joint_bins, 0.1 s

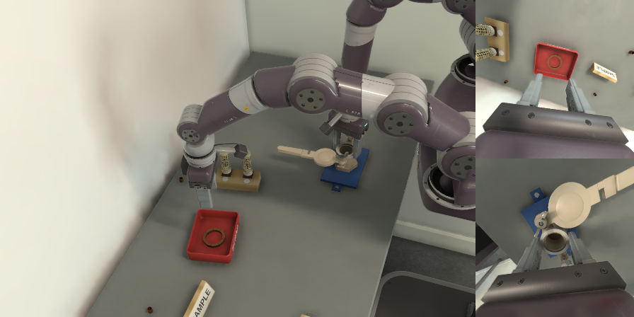R joints -24 33 34 107 0 5 128, 343 -62 71, 1 0 -100, 97 -25 1, 54. L joints 10 55 9 60 1 55 3, 585 284 184, 1 -1 -100, -24 97 -1, 48. Torso joints 836. Base. Camera 95 1053 1215, 32 -62 -72, -92 -37 -9

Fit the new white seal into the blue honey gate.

129 124 128 131 128 129 127 120 128 127 128 129 128 128 128 130 128 128 128 128
